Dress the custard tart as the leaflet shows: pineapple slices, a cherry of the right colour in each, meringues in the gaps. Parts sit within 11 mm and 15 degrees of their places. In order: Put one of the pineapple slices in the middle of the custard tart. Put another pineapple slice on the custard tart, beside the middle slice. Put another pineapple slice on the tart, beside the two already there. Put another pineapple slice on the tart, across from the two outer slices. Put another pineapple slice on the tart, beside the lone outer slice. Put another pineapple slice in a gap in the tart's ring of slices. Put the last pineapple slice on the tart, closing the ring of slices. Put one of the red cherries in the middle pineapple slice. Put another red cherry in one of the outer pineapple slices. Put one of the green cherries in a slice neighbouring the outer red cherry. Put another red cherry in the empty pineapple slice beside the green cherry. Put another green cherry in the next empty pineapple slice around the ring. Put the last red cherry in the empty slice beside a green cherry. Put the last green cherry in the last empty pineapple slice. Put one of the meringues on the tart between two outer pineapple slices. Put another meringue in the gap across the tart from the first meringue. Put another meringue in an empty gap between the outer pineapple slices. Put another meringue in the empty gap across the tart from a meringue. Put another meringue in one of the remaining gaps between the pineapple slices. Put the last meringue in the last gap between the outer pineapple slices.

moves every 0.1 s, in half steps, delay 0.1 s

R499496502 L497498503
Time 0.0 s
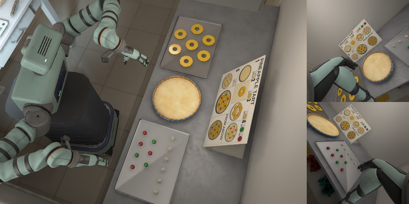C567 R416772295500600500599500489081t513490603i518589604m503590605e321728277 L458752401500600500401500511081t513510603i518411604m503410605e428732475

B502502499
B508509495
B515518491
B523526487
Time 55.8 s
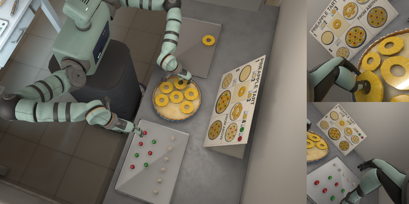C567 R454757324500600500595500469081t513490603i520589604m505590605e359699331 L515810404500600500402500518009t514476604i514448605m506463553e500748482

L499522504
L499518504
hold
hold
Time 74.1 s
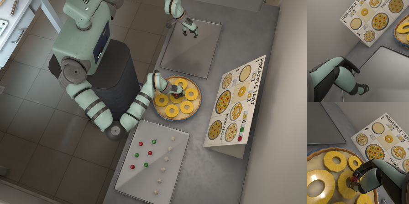C567 R503810387500600500600500495015t513526604i520554605m506553605e435769328 L524790465500600500405500532024t513486605i513435606m505463562e482728542

R497508500
hold
hold
Rt501504499
Rt500501500i500499500m500499500
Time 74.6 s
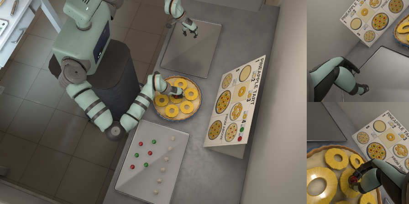C567 R503813387500600500600500494015t513526604i520554605m506553605e434771328 L524790465500600500405500532024t513486605i513435606m505463562e482728542

R498500499t500499500i500501500m500501500
Rt500499500i500502500m500502500
Rt500498500i500503500m500503500
R497496500t500497500i500503500m500503500
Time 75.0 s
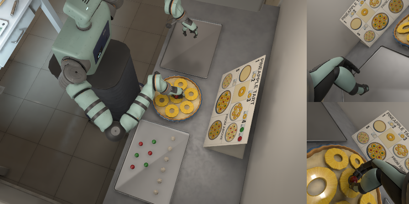C567 R503813387500600500600500494017t513525605i521554605m506554605e434771328 L524790465500600500405500532024t513486605i513435606m505463562e482728542

R497482500t500493500i500506500m500506500
R495466496t500492500i500507500m500507500
R484460479498498499500t500494500i500505500
R466462459500496500500t500497500
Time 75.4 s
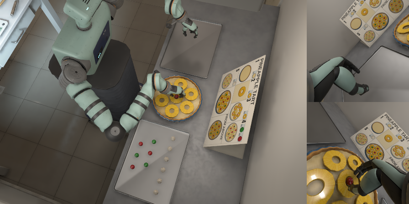C567 R502809386500600500600500494030t513518605i521561605m506561605e435769327 L524790465499600500405500532024t513486605i513435606m505463562e482728542

R449472436500496500500
R439484420500496500500
R433490415500494500500
R433496415
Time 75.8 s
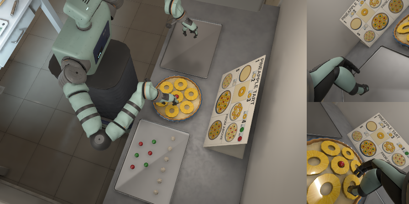C567 R491804371501600500600499498033t513516605i521562605m506562605e421763317 L524790464500600500405500532024t513486605i513435606m505463562e482728542

R433500415500496503500
R434504416500494503500
R434506416500494500500
R436508414500496500500
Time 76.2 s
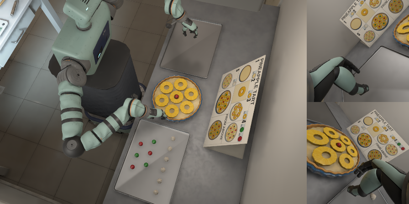C567 R477805353500600500600500502033t513516605i521562605m506563605e398752308 L524790464500600500405500532024t513486605i513435606m505463562e482728542

R434510416499496502500
R436514417499494502500
R441516427
R452518438500496500500
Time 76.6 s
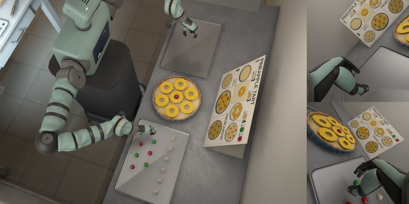C567 R463808334500600499600500506033t513516605i521562605m506563605e378735308 L524790464500600500405500532024t513486605i513435606m505463562e482728542

R466520457
R477520474
R489510488
R496502499
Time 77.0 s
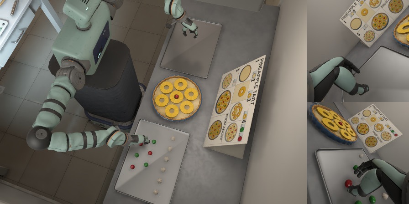C567 R457813326500600500600500507033t513516605i521562605m506563605e374728311 L524790464500600500405500532024t513486605i513435606m505463562e482728542

hold
hold
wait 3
R499496504
hold
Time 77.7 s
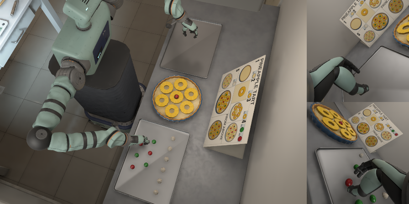C567 R457813326500600500600500507033t513516605i521562605m506563605e374728311 L524790464500600500405500532024t513486605i513435606m505463562e482728542

hold
hold
R499512502t500506500i499495500m500495500
R499524502
R497524500t500506500i500495500m500495500
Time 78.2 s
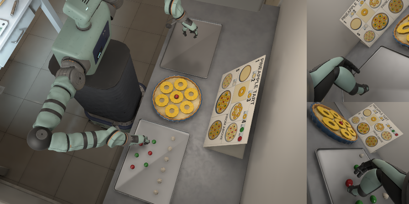C567 R457814326500600500600500507032t513517605i520562605m506562605e374729310 L524790464500600500405500532024t513486605i513435606m505463562e482728542

R497518500t500505500i500495500m500495500
Rt500504500i500495500m500495500
Rt500504500i500495500m500495500
R499496502500498500500t500505500i500494500m500495500
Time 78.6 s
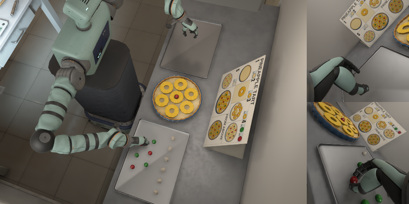C567 R457818326500600500600500507018t513524605i520555606m506555605e375733309 L524790464500600500405500532024t513486605i513435606m505463562e482728542

R499498502t500500499i500499500m500494500
Rt500504499i500498499m500498499
Rt500506498
hold
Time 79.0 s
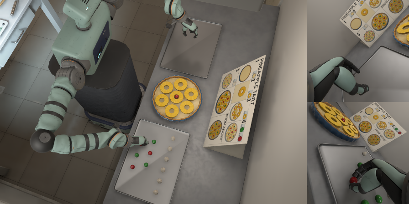C567 R457818326500600500600500508016t513524605i520553606m506551606e375733309 L524790464500600500405500532024t513486605i513435606m505463562e482728542

hold
Rt501504499
R499494502
R499480502
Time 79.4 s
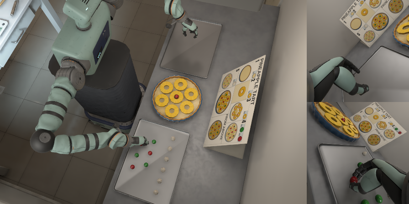C567 R457818326500600500600500508015t513525604i521553605m506553605e375733309 L524790464500600500405500532024t513486605i513435606m505463562e482728542

R501466506
R516456521
R535454539500502500500
R554462557
